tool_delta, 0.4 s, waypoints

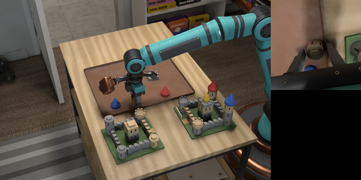R -37 1127 1210, 0 100 0, 39 0 -92, 55. Camera 1165, -2 66 75, 100 4 0

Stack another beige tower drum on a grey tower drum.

R500500505500500501491
